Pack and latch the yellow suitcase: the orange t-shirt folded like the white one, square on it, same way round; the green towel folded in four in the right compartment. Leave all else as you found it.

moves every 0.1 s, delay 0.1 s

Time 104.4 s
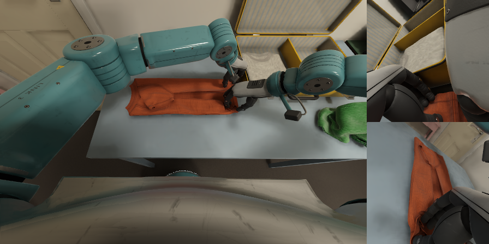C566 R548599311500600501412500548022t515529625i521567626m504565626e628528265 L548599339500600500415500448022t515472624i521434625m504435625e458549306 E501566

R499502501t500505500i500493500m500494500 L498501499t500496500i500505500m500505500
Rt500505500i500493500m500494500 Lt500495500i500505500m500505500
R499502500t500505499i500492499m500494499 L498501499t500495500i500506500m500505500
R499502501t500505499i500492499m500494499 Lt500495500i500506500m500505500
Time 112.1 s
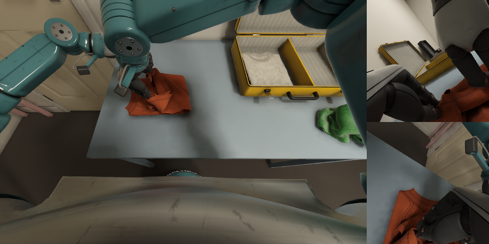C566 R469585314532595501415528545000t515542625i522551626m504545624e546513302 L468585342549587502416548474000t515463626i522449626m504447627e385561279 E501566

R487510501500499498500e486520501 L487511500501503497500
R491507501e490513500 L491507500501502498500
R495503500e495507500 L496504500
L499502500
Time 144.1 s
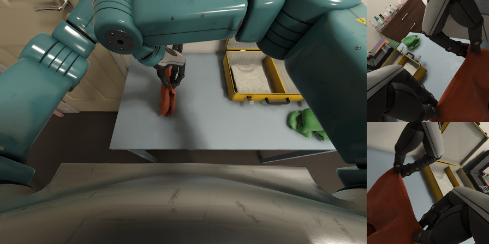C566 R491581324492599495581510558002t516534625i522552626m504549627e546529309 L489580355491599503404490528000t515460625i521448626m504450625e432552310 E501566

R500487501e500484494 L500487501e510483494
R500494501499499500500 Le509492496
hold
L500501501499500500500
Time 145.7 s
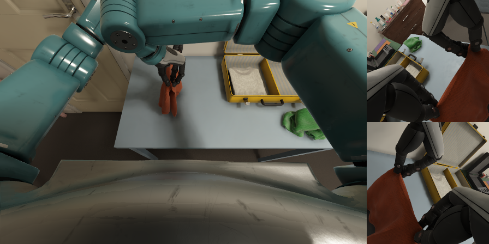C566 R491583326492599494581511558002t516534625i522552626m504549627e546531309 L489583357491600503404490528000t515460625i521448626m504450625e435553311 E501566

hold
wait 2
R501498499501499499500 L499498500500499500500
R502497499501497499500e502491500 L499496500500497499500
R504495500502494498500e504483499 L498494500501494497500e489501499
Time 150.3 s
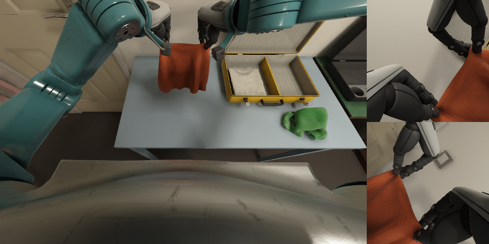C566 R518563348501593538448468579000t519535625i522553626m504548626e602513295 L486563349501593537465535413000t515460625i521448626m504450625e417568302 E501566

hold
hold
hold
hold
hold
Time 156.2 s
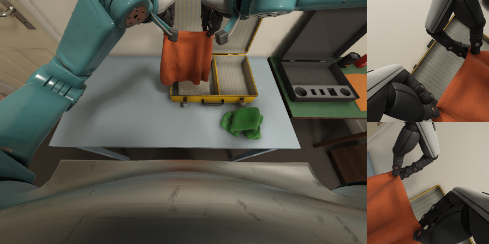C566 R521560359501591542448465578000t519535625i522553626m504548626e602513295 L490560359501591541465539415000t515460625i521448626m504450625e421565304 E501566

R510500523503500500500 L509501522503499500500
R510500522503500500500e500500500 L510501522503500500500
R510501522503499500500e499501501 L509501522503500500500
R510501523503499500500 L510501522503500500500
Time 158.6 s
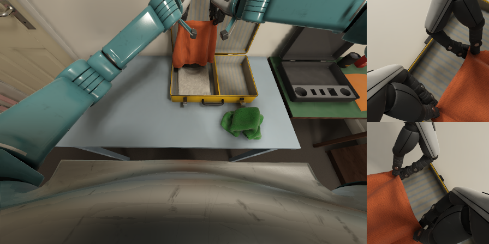C566 R533572398500582558446451569000t519535625i522553626m504548626e596530302 L502572397500582557467554423000t515460625i521448626m504450625e438564307 E501566

R499499500
hold
hold
hold
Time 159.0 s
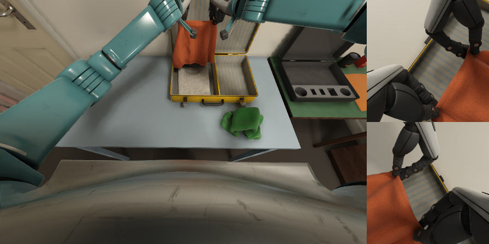C566 R532572398500582558446451569000t519535625i522553626m504548626e596530302 L501572397500582557467554423000t515460625i521448626m504450625e438564307 E501566

hold
hold
hold
hold
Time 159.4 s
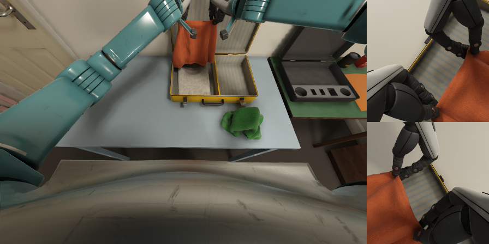C566 R532571398500582558446451569000t519535625i522553626m504548626e595530302 L501572397500582557467554423000t515460625i521448626m504450625e438564307 E501566

hold
hold
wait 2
R501501503 L500500503
R501502506 L500502506
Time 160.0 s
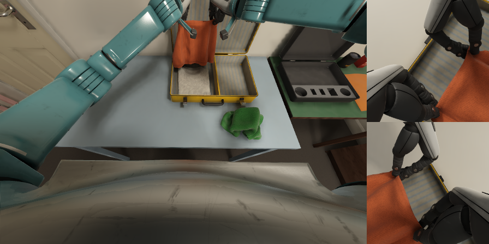C566 R532572398500582558446451569000t519535625i522553626m504548626e596530302 L501572397500582557467554423000t515460625i521448626m504450625e438564307 E501566

R500504509501500500500 L500503509501500500500
R500506510 L500506511502500500500
R500509511502500500500 L500509511502500500500
R500513509 L500513509502500500500
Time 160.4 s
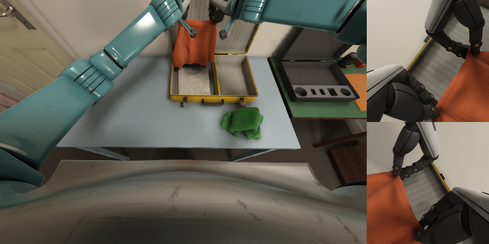C566 R533573401500581558446451568000t519535625i522553626m504548626e593531303 L502573401500581558467555423000t515460625i521448626m504450625e440564307 E501566

R500515504502500500500 L500516503502500500500
R499516498 L499517497
R499517493 L499516493
R499516491 L499516492
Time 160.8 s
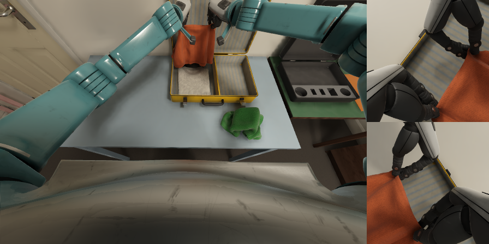C566 R532579403500580560446449567000t519535625i522553626m504548626e592537304 L501579403500580560467557425000t515460625i521448626m504450625e440567306 E501566

R500515490 L499516491
R500515489499500500500 L499515489499500500500
R500513488 L499513487
R499512487499500500500 L499512486499500500500
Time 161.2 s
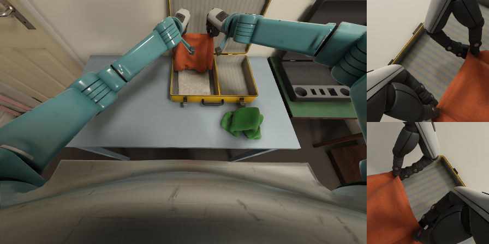C566 R532585399500580560446450567000t519535625i522552626m504548626e594543302 L501586399500580560467557424000t515460625i521448626m504450625e439572304 E501566

R499511486499499500500 L499512486498500500500e492507495
R500511485 L499511486
R500511485499500500500 L499511486
R500512485498500500500e506504496 L500511485499500500500
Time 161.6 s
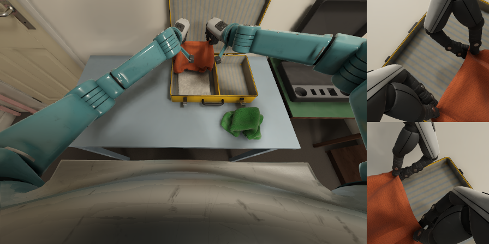C566 R532590393499581559445450567000t519535625i522552626m504548626e598546300 L501591393500581558467555423000t515460625i521448626m504450625e436575301 E501566

R499511486498500500500e506501496 L500511485498500500500
R500511486498500500500 L499511486498500500500
R500512486498500500500 L499512486498500500500
R500512486498500500500 L500511486497500500500
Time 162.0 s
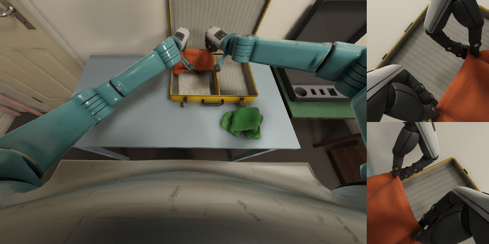C566 R532595387500582557446452569000t519535625i522552626m504548626e600548298 L501595387500582557467554422000t515460625i521448626m504450625e433580298 E501566

R500511486497500500500 L500512486497500500500
R500511486497500500500 L499511487497500500500
R500511488 L499511488
R499509489498500500500 L500509489498500500500
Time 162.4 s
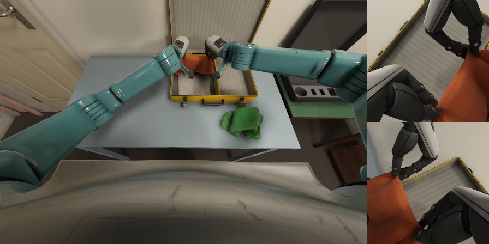C566 R532600381500584554446455571000t519535625i522552626m504548626e602551297 L500600381500584554467551420000t515460625i521448626m504450625e432583295 E501566

R500506492498500500500 L500507492
R500505494 L500504494
L500502497
hold
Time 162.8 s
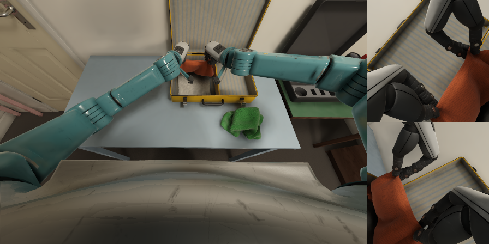C566 R531603377500585552446456571000t519535625i522552626m504548626e603552296 L500603377500585552467549419000t515460625i521448626m504450625e431585294 E501566

hold
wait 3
R500502498499500500500 L500502498499500500500
R500504495 L500504496
R500506492499500500500 L500506493499500500500
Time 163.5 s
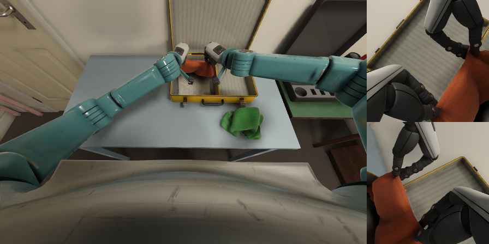C566 R531604377500586551446457572000t519535625i522552626m504548626e603552295 L500604376500586552467549419000t515460625i521448626m504450625e431585293 E501566

R500508490498500500500 L500508490498500500500
R500510489 L499510488e496503496
R500512487498500500500 L499512487497500500500
R500512486497500500500 L499512486497500500500
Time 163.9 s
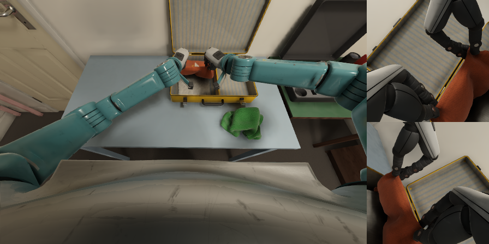C566 R531608372500587550446458573000t519535625i522552626m504548626e604554294 L500608372500587550467547418000t515460625i521448626m504450625e429587292 E501566

R500511486497500500500 L500512485497500500500
R500511485497500500500 L500511486498500500500
R500511485497500500500e503502497 L500511486497500500500
R500511486497500500500e503501498 L500511486497500500500
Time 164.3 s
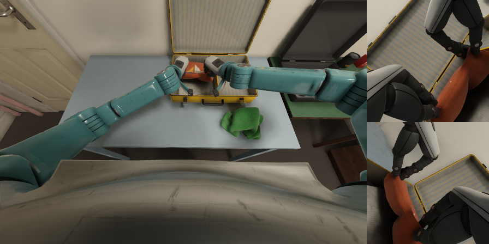C566 R531612366500589546446461575000t519535625i522552626m504548626e606556292 L500613366500589546467544416000t515460625i521448626m504450625e428589289 E501566

R500511486 L500511485497500500500
R500511485497500500500 L499512485497500500500
R500511485497500500500 L500510486497500500500
R500510487497499499500 L500510487
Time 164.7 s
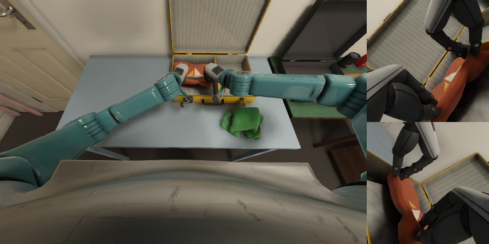C566 R531617360500590543446464576000t519535625i522552626m504548626e607558291 L500617360500591542467540414000t515460625i521448626m504450625e427592286 E501566

R500508488 L500508488498500500500
R500506491498500500500 L500506491
R500505494 L500505494
R500502497 L500502497499500500500
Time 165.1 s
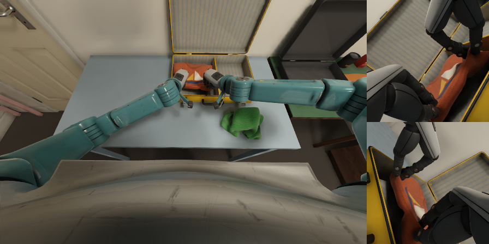C566 R531620355500592540445466577000t519535625i522552626m504548626e608559289 L500620355500592540467538414000t515460625i521448626m504450625e426594283 E501566

hold
hold
L500500500
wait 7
R500501498499500500500 L500501498499500500500
R500503496498500500500 L500503497
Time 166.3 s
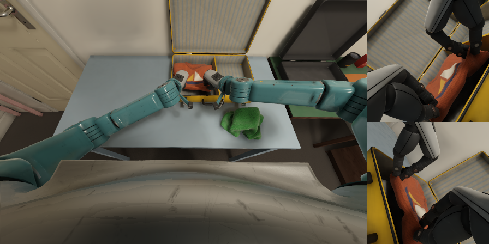C566 R531620355500592540445467577000t519535625i522552626m504548626e608560289 L500621355500592539467537413000t515460625i521448626m504450625e426594283 E501566

R501503495498501500500 L500503496498500500500
R501503495497501500500 L500503495497500500500
R500503495 L500503495497501500500
R500503496498500500500 L499504496
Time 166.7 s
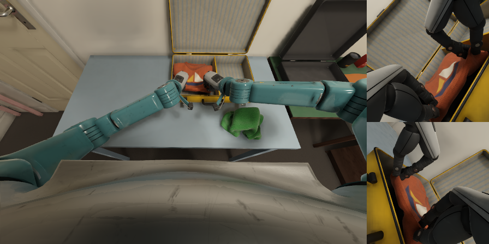C566 R531622353500593537446469578000t519535625i522552626m504548626e608560289 L500622353500593537467535412000t515460625i521448626m504450625e426594282 E501566

R500504495497500500500 L499504496498500500500e497498501
R500503496 L500503496497500500500
R500502497499500500500 L500502498
hold
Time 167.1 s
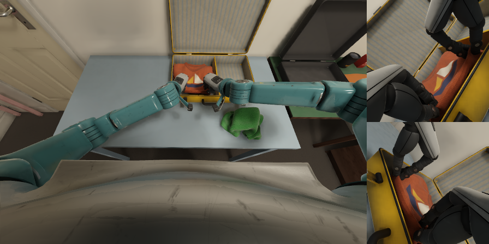C566 R531623351500594534446471579000t519535625i522552626m504548626e608560289 L500623351501594534467532411000t515460625i521448626m504450625e425594282 E501566

hold
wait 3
Rt498513496i498491497m501497498 Lt501487495i499509496m500502498
R500500501t497505498i499500499m500506499 Lt500498498i500497500m500494500
Rt496496499i500510499m500515500 Lt500509499i500490500m500488500
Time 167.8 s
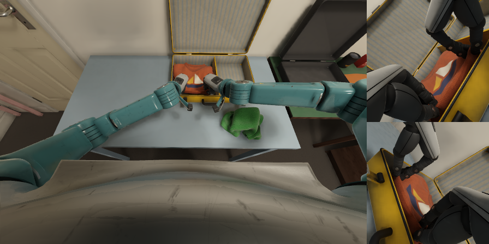C566 R531623351500594534446472579001t519535625i521553626m504548626e608560289 L500623351501594533467531411000t515460625i521447626m504450625e425594282 E501566

Rt497493499i500513500m500512500 Lt500512500i500489499m500487500
Rt498492500i500512499m500513500 Lt500512500i500489499m500490500
Rt499495500i500505500m500506500 Lt500506500i500494499
Rt500498500 L500500500i500498500
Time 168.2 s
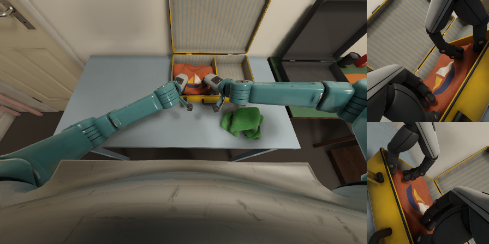C566 R531623351500594534446472579021t515529624i521566625m504564625e608560289 L500623351501594533467532411019t515469624i521435625m504436625e425594282 E501566

hold
Lt500504501
L500501500
R500500501 L500501501
Lt500504501
R499500501 Lt500504501
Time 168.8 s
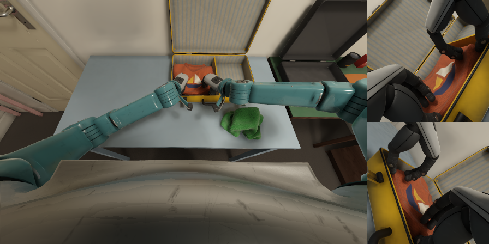C566 R531623351500594534446472579023t515528624i521566626m504566625e608560289 L500623351500594533466531411021t515471624i521435625m504435625e425594283 E501566

R499500501 L500501501
hold
R500500501 L499501501t500503500
hold
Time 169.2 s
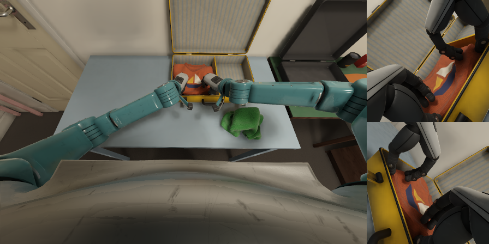C566 R531623351500594534446472579023t515528624i521566626m504566625e608560289 L500623352500594533466531411023t515472625i521435625m504435625e425594283 E501566

R500500501
hold
Lt500502500
hold
R500499500 L500500500
R500496500 L500497500
R501492500 L500492500
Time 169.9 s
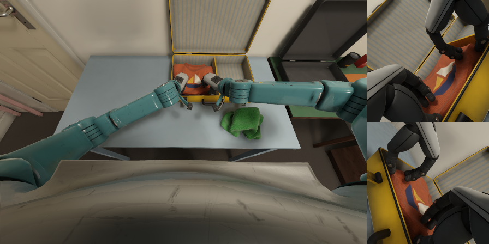C566 R531623352500594534446472579023t515528624i521566626m504566625e608560289 L500623352500594533467531411023t515472624i521435625m504435625e425594283 E501566

R502487501499500500500e502488503 L499487501500501500500t500501500
R502484502498499500500e503484504 L498484503499502501500t500498500
R503486504495497499500e502481505 L497486504496506501500
R505490505493496499500e502479505 L496489505493509501500
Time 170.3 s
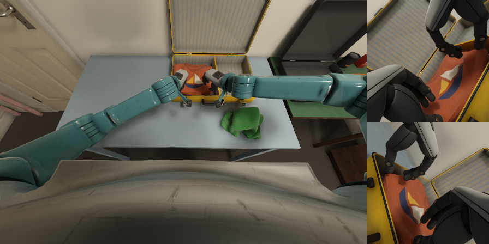C566 R532618352500595532445473579023t515528624i521566626m504566625e609555290 L499618352500595532464530412023t515473624i521435625m504435625e425592285 E501566

R508491507492495499500 L493490507492511502500
R510491507491494499500 L490490509491511502500
R512489509491494499500 L488489511491511502500
R513489511491494499500 L486488512491511502500
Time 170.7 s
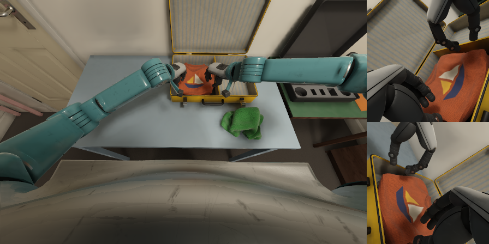C566 R535614354499598520439484577023t515528624i521566626m504566625e609546292 L496614355502598520450518415022t515472624i521435625m504435625e420585290 E501566

R515489512490494499500 L484488513491511502500
R517488513490494499500 L483488514491511501500
R517487513492495499500 L484488513492510501500
R515488512493496499500 L485489512493509501500
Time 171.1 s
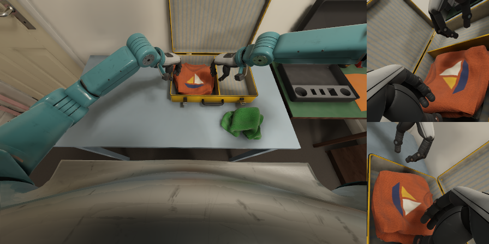C566 R542609359500600507432494573023t515528624i521566626m504566625e608533294 L490609360501600508437507423022t515472624i521435625m504435625e416577296 E501566

R511492508494497499500 L488492509494507501500
R507494505496497500500 L492494507496505501500
R504498502 L496497504
L499499501499501500500
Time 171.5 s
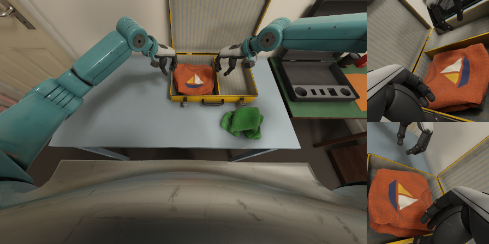C566 R546606362500600501429500570023t515528624i521566626m504566625e607530295 L485606363500600500430500429022t515472624i521435625m504435625e415571299 E501566

R500500500
hold
hold
R498499504499502500500t500497500i500503500m500503500e495496503 L502499504500498500500t500503500i500497500m500497500
R496498508500504500500 L504498508500496500500
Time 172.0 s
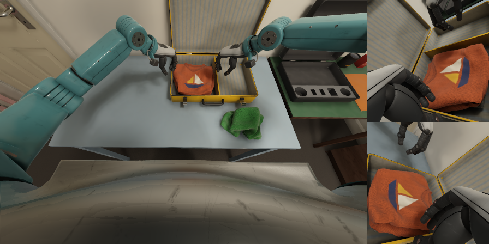C566 R546606362500600500429500571023t515528624i521566626m504566625e606530295 L485606364500600500430500429022t515472624i521434625m504435625e416571300 E501566

R493497513500506500500t500498500i500502500 L507497514500494500500
R491497517500508500500 L510497518500493500500
R489495522500511500500 L512496524501491500500
R488494525500512500500 L514495526501489500500
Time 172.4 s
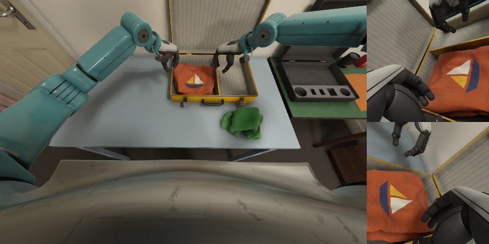C566 R544605367500600500435500576028t515525624i521568626m504568625e602529298 L488605369500600499435500424028t515475624i521432625m504432625e420569302 E501566

R487494526500513500500 L514494527500488500500
R487495525500513500500e472495513 L514494527500488500500
R489495523501511500500 L513494525501490500500
R490495521501509500500 L511495522501491500500
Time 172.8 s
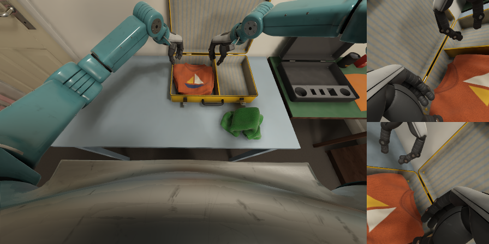C566 R538603378500600499450501587028t515525624i521568626m504569625e592528304 L494603380500600499448500414028t515475624i521432625m504432625e433565307 E501566

R493497516500507500500 L508496516501493501500
R495498511500506500500 L506498511500495500500
R497499505 L503499505500498500500
L501499502
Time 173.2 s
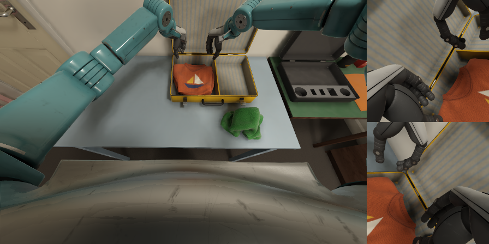C566 R535601385500600499460500592028t515525624i521568626m504569625e584528307 L497601387500600499458500409028t515475624i521432625m504432625e442560309 E501566

hold
hold
hold
R500503500e503507500 L500503500
R500510500e510527501 L500510500e501515500
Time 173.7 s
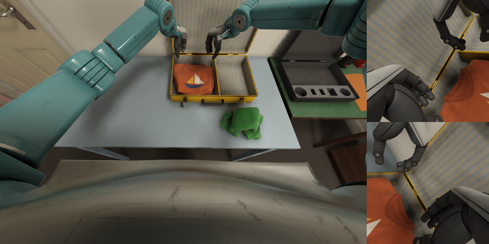C566 R535601385500600500461500592028t515525624i521568626m504569625e584528307 L498601388500600500458500409028t515475624i521432625m504432625e443560309 E501566

R500519500e515546501 L500519501e503529500
R501526501e514555501 L500527501e504537501
R501528501500500500500e510554501 L500528501e503536501
R500524500e507546501 L500523500500500500500e501532502
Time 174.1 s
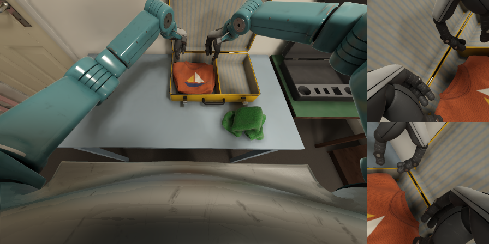C566 R535603383500600500461500592028t515525624i521568626m504569625e588538305 L498603386500600499458500409028t515475624i521432625m504432625e444564307 E501566

R500520500e506540502 L500520500e501530502
R499518500e505540502 L500519500e501531502
R500519500e505543501 L500519500e502532502
R500514500e504543501 L500514500e502531503
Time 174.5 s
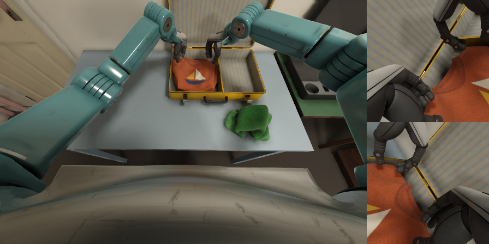C566 R535603379500600500461500592028t515525624i521568626m504569625e591548302 L498603382500600499458500409028t515475624i521432625m504432625e444569304 E501566

Re501535500 Le503522502
R500500500 L500500499
hold
R500500499
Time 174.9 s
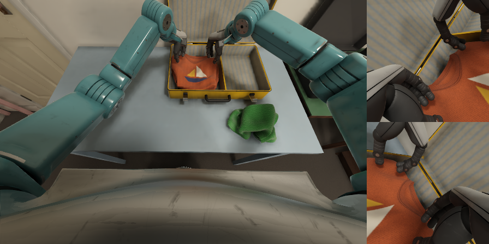C566 R535600376500600500461500592028t515525624i521568626m504569625e592555299 L497600379500600500458500409028t515475624i521432625m504432625e445571302 E501566

hold
hold
R500503503 L500503504
R501505506 L501504508
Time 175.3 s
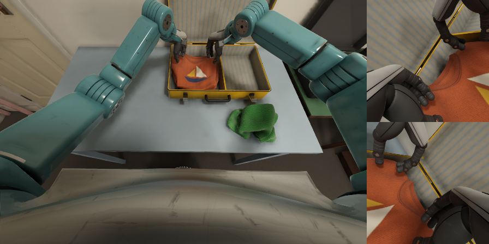C566 R535600376500600500460500592028t515525624i521568626m504569625e592555299 L497600379500600500458500409028t515475624i521432625m504432625e445571302 E501566

R501506509 L501505510501500500500
R501506509501500500500 L502505509501500500500
R501505508 L501505509
R501505508 L501505510
